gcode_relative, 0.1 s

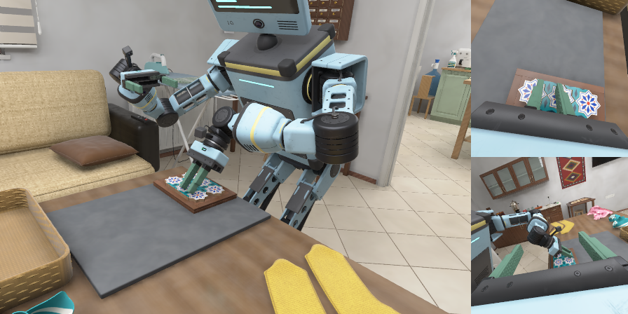R 506 -79 283, -8 99 -7, 100 7 -6, 110. L 538 143 50, 64 2 -77, 4 -100 0, 24. Base. Camera 975 820 442, -62 -70 -35, -76 65 6

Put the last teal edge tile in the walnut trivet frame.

T2 G91 G1 X-0.1 Y-0.1 Z1.7 A0.0 B0.0 C0.0 S30.2
